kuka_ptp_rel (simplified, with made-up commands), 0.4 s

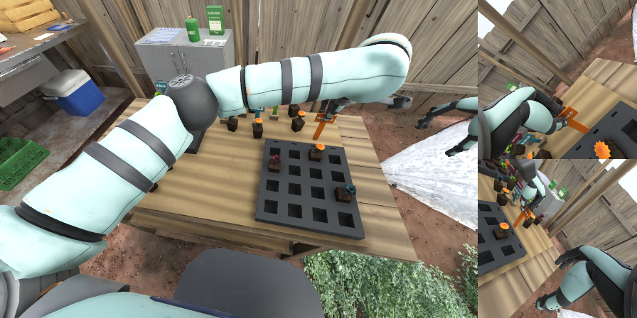R joints 25 97 3 119 114 -81 47, 454 -353 203, 0 0 -100, 97 25 0, 64, tips 12 1 104, 18 77 105, 3 77 105. L joints 104 8 -63 71 86 -113 116, 536 -154 167, 4 0 -100, -100 1 -4, 0, tips 13 -34 104, 18 -45 105, 4 -46 106. Torso joints 214. Base. Head 10 46. Camera 155 11 465, 56 12 -82, 17 -98 -3

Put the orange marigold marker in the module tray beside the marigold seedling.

R: PTP_REL {A1 -0.54, A2 -0.02, A3 0.58, A4 0.00, A5 0.07, A6 -0.05, A7 -0.08}
R: GRIP(63.8)
L: PTP_REL {A1 -1.15, A2 -1.89, A3 -1.28, A4 -1.10, A5 -2.21, A6 1.64, A7 0.31}
